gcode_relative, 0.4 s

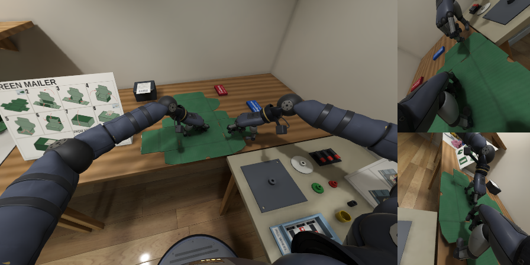R 491 -264 48, 4 7 -100, 48 87 9, 30, tips 18 17 107, 16 79 109, 6 44 75, -10 40 66, -21 39 59. L 583 -89 1, 8 0 -100, -12 99 -1, 31, tips 16 -16 108, 15 -80 108, 6 -44 74, -10 -40 66, -22 -39 60. Base. Head -11 47. Camera 125 -14 516, 67 -13 -73, -19 -98 0

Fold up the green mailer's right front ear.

T1 G91 G1 X0.5 Y-4.0 Z-45.7 A0.0 B0.0 C0.0 S31.8
T1 M100 (thumb) -3.2 -2.4 1.8
T2 G91 G1 X0.0 Y0.0 Z0.0 A0.0 B0.0 C0.0 S36.3
